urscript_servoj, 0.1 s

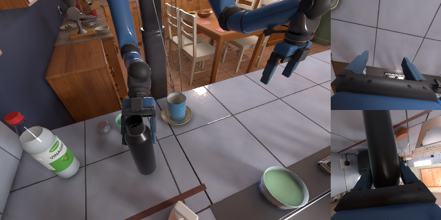R joints 4 17 91 -18 -49 19, 720 -316 192, 83 -29 -48, 33 94 0, 72. L joints 0 49 66 0 -115 0, 683 215 238, 0 0 -100, 0 100 0, 94. Torso joints 760. Camera 989 -322 559, -68 23 -70, 37 93 -5
servoj([0.0759, 0.3014, 1.5923, -0.3088, -0.8602, 0.3325]) # right
rq_move(61) # right
servoj([-0.0002, 0.8600, 1.1474, -0.0002, -2.0079, 0.0002]) # left
rq_move(0) # left
set_torso([0.760])

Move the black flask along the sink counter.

servoj([0.0350, 0.2706, 1.6274, -0.1810, -0.8260, 0.1903]) # right
rq_move(98) # right
servoj([0.0003, 0.8577, 1.1522, 0.0002, -2.0096, -0.0001]) # left
